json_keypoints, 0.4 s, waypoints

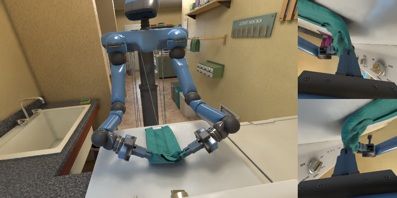R 663 -87 1014, 24 90 -37, -93 32 18, 3. L 674 81 1013, 13 -91 -41, 96 21 -17, 3. Base. Camera 1113 -103 1478, -91 7 -40, 11 99 -7
{"right": {"points": [634.2, -194.9, 1058.7, 673.3, -90.8, 1012.0, 651.7, -83.4, 1016.2]}, "left": {"points": [659.4, 190.1, 1061.5, 685.5, 83.8, 1010.8, 663.4, 79.0, 1014.7]}, "base": [0.0, 0.0, 0.000]}

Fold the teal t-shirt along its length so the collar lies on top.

{"right": {"points": [618.1, -195.8, 1058.4, 655.7, -88.3, 1019.2, 635.3, -83.6, 1018.1]}, "left": {"points": [650.7, 195.4, 1056.9, 670.4, 84.0, 1015.6, 650.0, 82.7, 1014.4]}, "base": [-0.1, 0.0, 0.000]}
